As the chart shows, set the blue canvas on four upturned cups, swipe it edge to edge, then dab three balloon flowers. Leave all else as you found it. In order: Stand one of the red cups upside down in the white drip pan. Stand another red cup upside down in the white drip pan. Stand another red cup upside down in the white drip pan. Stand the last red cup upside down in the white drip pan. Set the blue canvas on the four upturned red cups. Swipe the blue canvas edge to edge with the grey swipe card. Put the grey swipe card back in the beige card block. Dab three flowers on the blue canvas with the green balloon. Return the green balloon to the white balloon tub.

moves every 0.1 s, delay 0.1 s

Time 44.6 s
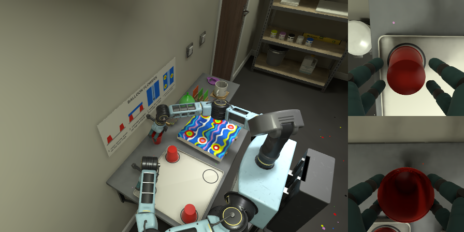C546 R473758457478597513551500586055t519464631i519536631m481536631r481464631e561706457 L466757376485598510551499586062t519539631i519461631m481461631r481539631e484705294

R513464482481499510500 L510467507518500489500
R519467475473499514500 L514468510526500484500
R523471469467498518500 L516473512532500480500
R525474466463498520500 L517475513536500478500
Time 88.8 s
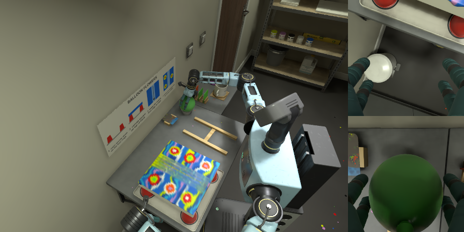C546 R521752525485598509551500586101t519441631i519558632m481559632r481441632e604695502 L472739324505596528598500481100t519558631i519442631m481442631r481558631e533697266

Rt500511500i500490499
Rt500505500i500491500m500490500r500510500
Rt500505500i500495500m500496500r500504500
R501500500i500494500m500499500r500501500
Rt500507501i500489501m500489501r500510501
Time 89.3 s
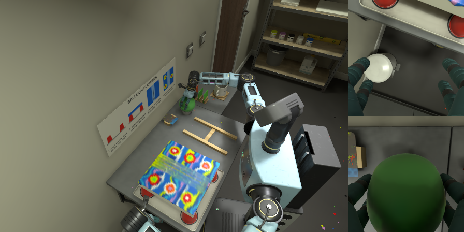C546 R521754524485598509551500586086t519450631i519552631m481553631r481447631e604696502 L472739324505596528598500481100t519558631i519442631m481442631r481558631e533697267

Rt500514501i500478501m500477501r500522501
R501499500t500520499i500470498m500469499r500531499
R501495500t500519499i500471498m500471499r500529499
R501489499t500517499i500474497m500474498r500526498
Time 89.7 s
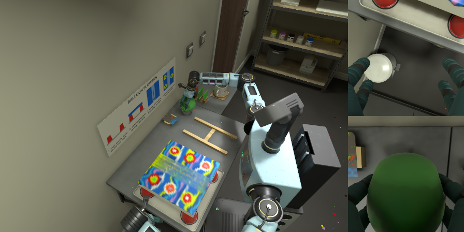C546 R521754524485598509551500586071t519456631i519544631m481545632r481455632e604696502 L472739324505596528598500481100t519558631i519442631m481442631r481558631e533697267

R500476497t500513499i500481498m500481498r500519498
R499464493t500509500i500486499m500487499r500514499
R495457482t500507500i500489499m500490499r500510499
R491457469t500505500i500491500m500492500r500508500
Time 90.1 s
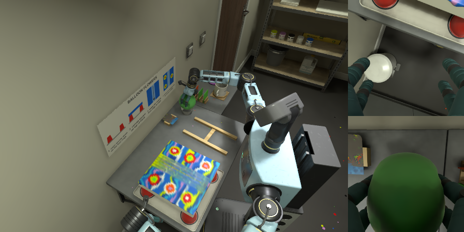C546 R521747524485598509551500586070t519458631i519543631m481545631r481455631e604695502 L472739324505596528598500481100t519558631i519442631m481442631r481558631e533697267

R486463451t500505500i500493500m500493500r500507500
R482470438t500504500i500493500m500493500r500506500e481495500 Le499500500
R479476429t500504500i500493500m500494500r500506500e474495499
R477478424i500493500r500506500e468493498 Le499500500
